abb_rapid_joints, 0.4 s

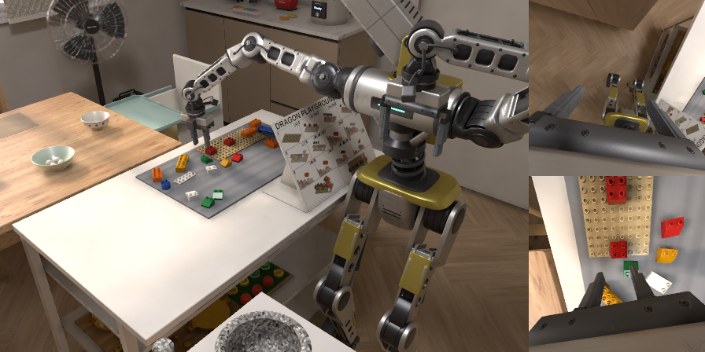R joints 29 101 -87 58 -47 55 113, 116 -729 72, -10 0 -100, -16 99 2, 44. L joints 144 42 -103 112 135 -98 69, 308 147 446, 0 0 -100, 0 -100 0, 110. Torso joints 408. Base. Camera 1193 533 924, -64 -57 -52, -66 75 -1
T_ROB_R: MoveAbsJ [28.5,101.1,-87.1,57.8,-47.5,54.9,113.4], vmax, fine, tool0;
T_ROB_R: g_MoveTo 44.3;
T_ROB_L: MoveAbsJ [143.8,41.6,-102.8,111.6,135.4,-98.1,68.8], vmax, fine, tool0;
T_ROB_L: g_MoveTo 110.0;
Set_torso [408.5];
Set_base [0.0,0.0,0.0];

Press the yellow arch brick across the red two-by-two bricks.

T_ROB_R: MoveAbsJ [32.9,91.3,-78.1,45.1,-54.2,61.1,88.6], vmax, fine, tool0;
Set_base [-0.2,0.0,0.0];
